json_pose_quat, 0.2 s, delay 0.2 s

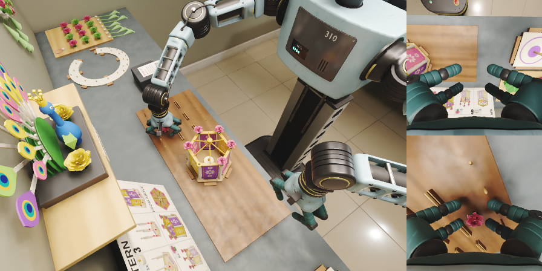R 561 -210 19, -1 0 -100, 86 -50 -1, 37, tips 19 -26 111, 19 26 111, -19 26 111, -19 -26 111. L 425 294 210, 1 0 -100, 0 100 0, 36, tips 19 26 110, 19 -26 111, -19 -26 110, -19 26 110. Base. Camera 709 322 789, -30 -47 -83, -85 53 0
{"right": {"position": [0.561, -0.210, 0.019], "rotation": [0.004, -0.867, -0.498, 0.004], "gripper": 0.037, "thumb": [0.019, -0.026, 0.111], "index": [0.019, 0.026, 0.111], "middle": [-0.019, 0.026, 0.111], "ring": [-0.019, -0.026, 0.111]}, "left": {"position": [0.425, 0.294, 0.210], "rotation": [0.003, -0.001, 1.000, 0.000], "gripper": 0.036, "thumb": [0.019, 0.026, 0.110], "index": [0.019, -0.026, 0.111], "middle": [-0.019, -0.026, 0.110], "ring": [-0.019, 0.026, 0.110]}, "base": [0.000, 0.000, 0.000]}

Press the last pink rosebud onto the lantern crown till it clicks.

{"right": {"position": [0.561, -0.210, 0.002], "rotation": [0.003, -0.867, -0.498, 0.003], "gripper": 0.036, "thumb": [0.019, -0.027, 0.110], "index": [0.019, 0.027, 0.111], "middle": [-0.019, 0.027, 0.110], "ring": [-0.019, -0.027, 0.110]}, "left": {"index": [0.019, -0.027, 0.111]}}
